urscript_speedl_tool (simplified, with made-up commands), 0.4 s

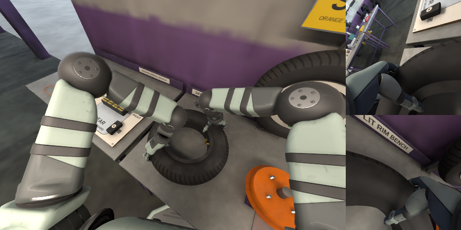R 196 545 369, -19 98 -9, 89 21 41, 81, tips 13 -10 103, 18 90 104, 3 91 104, -11 89 102. L -68 540 250, 19 98 8, 90 -21 39, 81, tips 12 12 102, 18 -87 105, 3 -86 106, -11 -85 102. Base. Camera 638, 0 76 65, 100 0 0

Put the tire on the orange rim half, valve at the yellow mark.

right: speedl(in_tool([-0.101, -0.026, -0.059, -0.01, 0.14, 0.69]), a=5)
right: rq_move(26)
right: set_thumb([0.000, 0.000, 0.000])
right: set_index([0.000, 0.000, 0.000])
right: set_middle([0.000, 0.000, 0.000])
right: set_ring([0.000, 0.000, 0.000])
left: speedl(in_tool([0.098, 0.025, -0.053, 0.01, -0.14, 0.67]), a=5)
left: rq_move(31)
left: set_thumb([0.000, 0.000, 0.000])
left: set_index([0.000, 0.000, 0.000])
left: set_middle([0.000, 0.000, 0.000])
left: set_ring([0.000, 0.000, 0.000])
set_base([0.000, 0.000, 0.000])
